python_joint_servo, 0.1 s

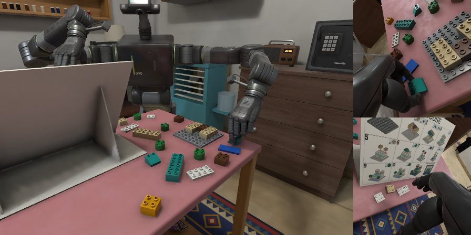R joints 108 45 -61 118 -112 102 -115, 528 -166 192, 0 0 -100, 100 0 0, 96, tips 15 -12 123, 21 106 124, 4 106 125, -13 107 122, -28 104 102. L joints 113 63 -103 77 115 -51 -37, 630 376 19, 0 0 -100, -75 66 0, 14, tips 15 -27 124, 15 -68 125, 6 -44 67, -10 -40 59, -21 -40 54. Torso joints 102. Base. Camera 1223 198 317, -93 -3 -36, -3 100 0
right.servo_j([1.891, 0.784, -1.072, 2.063, -1.947, 1.788, -2.015])
right.gripper.move(0.096)
right.move_thumb(0.015, -0.012, 0.123)
right.move_index(0.021, 0.106, 0.124)
right.move_middle(0.004, 0.106, 0.125)
right.move_ring(-0.013, 0.107, 0.122)
right.move_little(-0.028, 0.104, 0.102)
left.servo_j([1.970, 1.098, -1.794, 1.343, 2.014, -0.886, -0.645])
left.gripper.move(0.014)
left.move_thumb(0.015, -0.027, 0.124)
left.move_index(0.015, -0.068, 0.125)
left.move_middle(0.006, -0.044, 0.067)
left.move_ring(-0.010, -0.040, 0.059)
left.move_little(-0.021, -0.040, 0.054)
torso.move(0.102)
base.move(0.000, 0.000, 0.000)

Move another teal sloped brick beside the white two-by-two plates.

left.servo_j([2.007, 1.110, -1.787, 1.377, 1.991, -0.916, -0.601])
left.gripper.move(0.001)
left.move_thumb(0.017, -0.048, 0.118)
left.move_index(0.018, -0.047, 0.119)
left.move_middle(0.006, -0.044, 0.065)
left.move_ring(-0.010, -0.041, 0.057)
left.move_little(-0.021, -0.041, 0.052)
base.move(0.000, 0.000, -0.001)
